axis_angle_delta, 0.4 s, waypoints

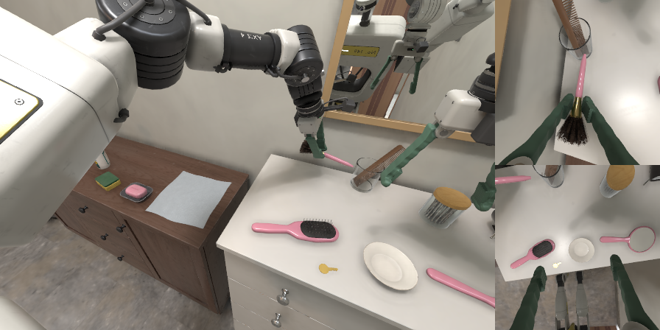R 570 -158 233, 0 0 -100, 0 -100 0, 124. L 788 42 124, 28 -31 -91, -95 4 -31, 17. Camera 205 35 484, 72 32 -61, 41 -91 0

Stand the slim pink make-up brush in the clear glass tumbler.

right position: 0.0 0.0 0.0
left position: 1.2 -4.2 6.9; rotation: 0.41 -0.53 -0.74 36.5; gripper: 0.0
